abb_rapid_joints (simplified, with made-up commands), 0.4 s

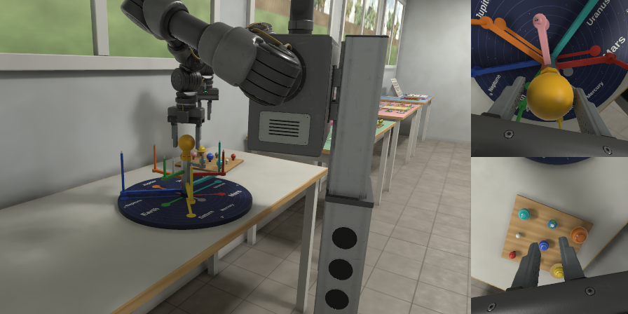R joints 123 52 -126 109 -75 16 -156, 481 -401 232, 0 0 -100, 87 49 0, 26. L joints 115 -12 -112 104 -57 18 -57, 403 -61 195, 0 0 -100, -99 -12 0, 65. Torso joints 716. Base. Camera -93 995 469, 29 -92 -26, -95 -30 3
T_ROB_R: MoveAbsJ [122.9,51.7,-125.6,109.5,-75.1,15.7,-156.0], v10, fine, tool0;
T_ROB_R: g_MoveTo 26.1;
T_ROB_L: MoveAbsJ [115.4,-11.6,-112.4,103.7,-57.3,18.0,-57.4], v10, fine, tool0;
T_ROB_L: g_MoveTo 65.0;
Set_torso [715.9];
Set_base [0.0,0.0,0.0];

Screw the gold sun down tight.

T_ROB_L: MoveAbsJ [110.9,-10.4,-106.9,102.8,-65.3,15.5,-8.3], v60, fine, tool0;
